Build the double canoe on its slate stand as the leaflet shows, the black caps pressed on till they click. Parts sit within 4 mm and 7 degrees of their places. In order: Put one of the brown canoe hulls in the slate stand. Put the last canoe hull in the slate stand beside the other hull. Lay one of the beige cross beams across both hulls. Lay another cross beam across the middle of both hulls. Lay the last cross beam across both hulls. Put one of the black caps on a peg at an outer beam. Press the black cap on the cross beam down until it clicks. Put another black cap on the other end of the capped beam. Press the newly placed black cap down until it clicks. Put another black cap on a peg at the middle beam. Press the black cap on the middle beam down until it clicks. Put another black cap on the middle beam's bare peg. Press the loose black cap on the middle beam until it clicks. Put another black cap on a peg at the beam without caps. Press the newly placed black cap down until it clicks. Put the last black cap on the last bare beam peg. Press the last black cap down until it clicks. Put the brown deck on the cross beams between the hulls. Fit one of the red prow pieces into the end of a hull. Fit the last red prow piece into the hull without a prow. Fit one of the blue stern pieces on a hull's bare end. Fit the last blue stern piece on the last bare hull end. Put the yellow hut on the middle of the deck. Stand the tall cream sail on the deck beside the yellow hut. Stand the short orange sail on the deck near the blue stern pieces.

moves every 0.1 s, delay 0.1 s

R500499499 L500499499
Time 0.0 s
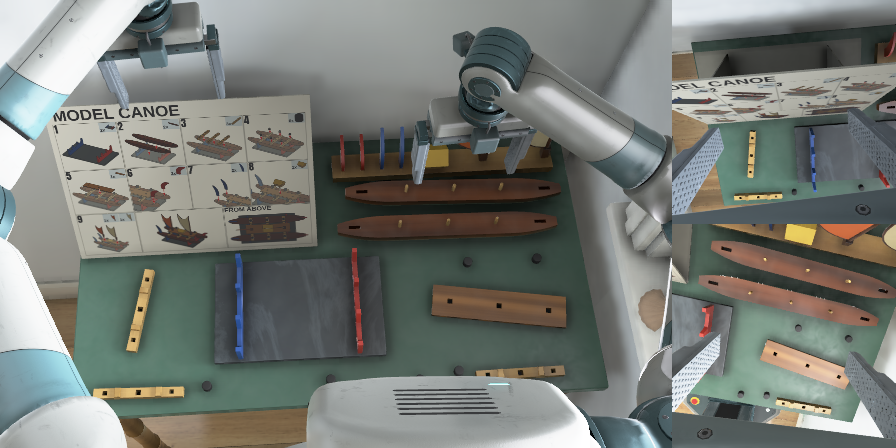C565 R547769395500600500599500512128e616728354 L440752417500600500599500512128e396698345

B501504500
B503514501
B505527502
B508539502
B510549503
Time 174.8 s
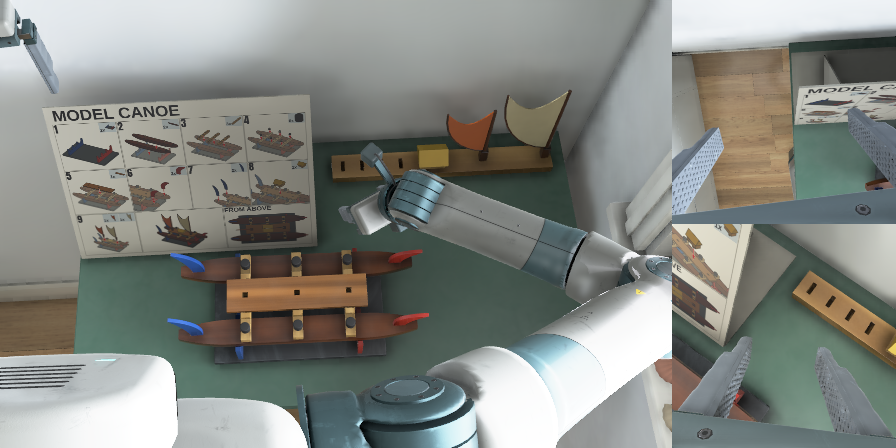C565 R516814407477587544589500545065e595728326 L379752419500600500599500514128e337698346

R557510541505524501500
R553509539505523501500
R547508534505521500500
R537506526504516500500
R525503517503511500500
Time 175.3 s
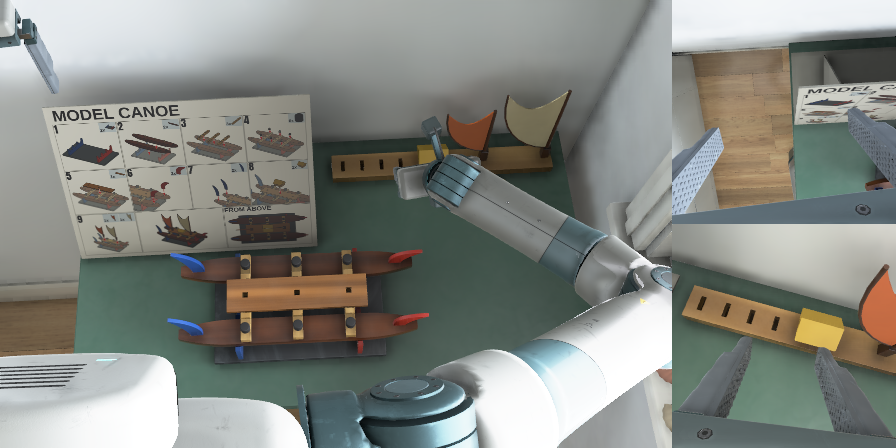C565 R540818424492583555599500513065e593731324 L379752419500600500599500514128e337698346

R513501509502506499500
hold
R501499500
hold
hold
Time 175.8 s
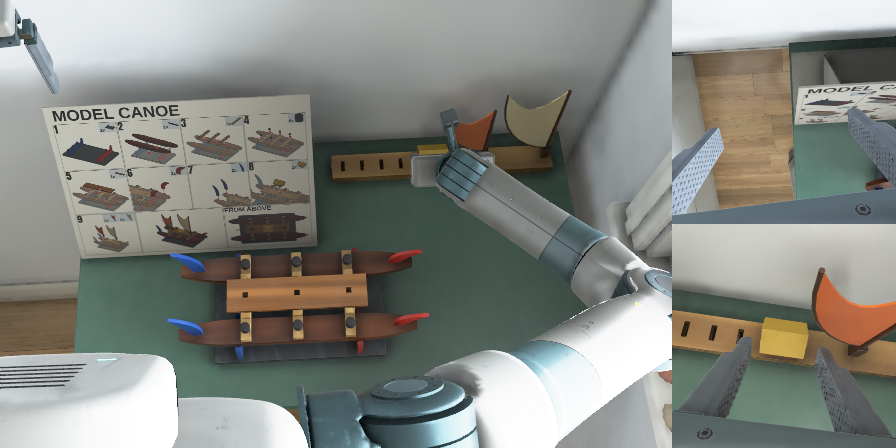C565 R545819428497582557600500505065e593732324 L379752419500600500599500514128e337698346

hold
hold
R499498499
R498498499
hold
hold
R499498499
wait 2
R499504503
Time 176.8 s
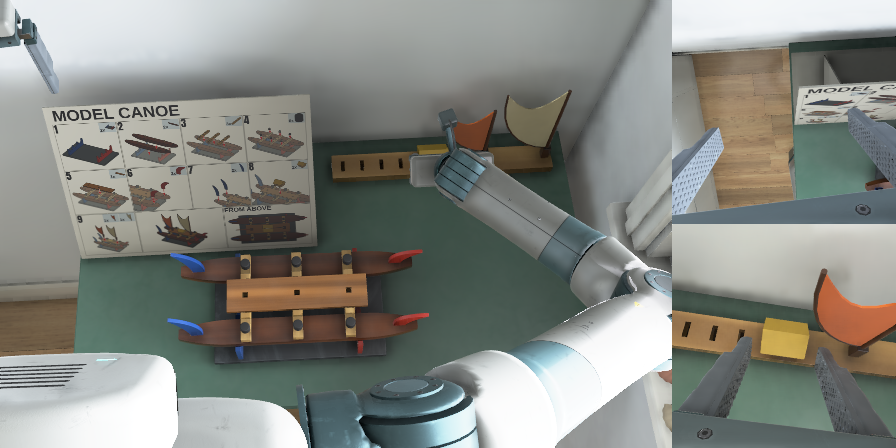C565 R544819428497582557600500505065e592732324 L379752419500600500599500514128e337698346

R499511507
R498520513
R499524517
R499521515e481511514
R499515511e485507511
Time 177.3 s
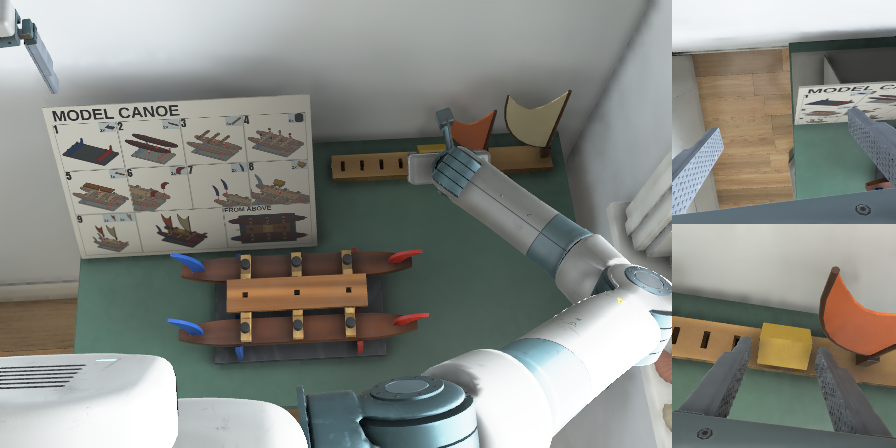C565 R544827434497582557600500506065e586737328 L379752419500600500599500514128e337698346

R499508505e491504507
R499503501e494503504
Re497501502
hold
hold
R499499499500500501460
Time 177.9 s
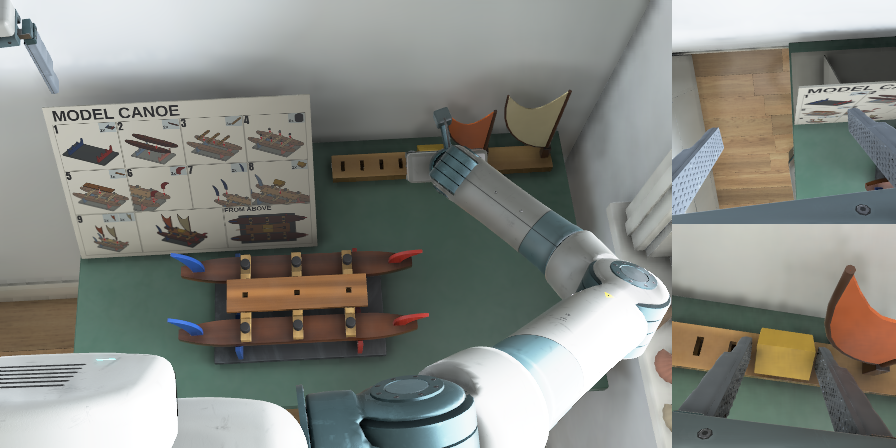C565 R544829435497582557600500506065e585737330 L379752419500600500599500514128e337698346

R499499499500500501460
R499499499500500500460
R499499499500500500490
R499499499500500500490
R499499499500500500490
